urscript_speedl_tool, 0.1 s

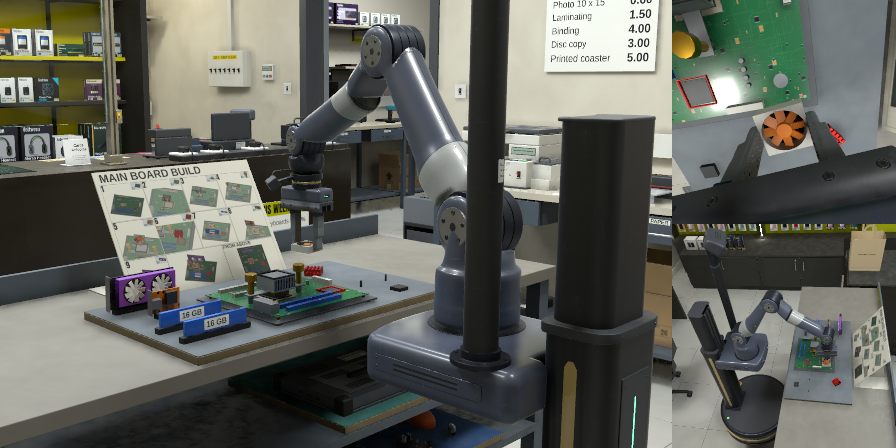R -63 356 1810, 0 100 1, -78 0 63, 49. Base. Camera 469, 0 17 99, 100 0 0

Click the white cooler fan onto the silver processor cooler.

speedl(in_tool([0.209, -0.079, -0.041, -0.01, -0.03, 0.10]), a=5)
rq_move(165)
set_base([0.000, 0.000, 0.00])
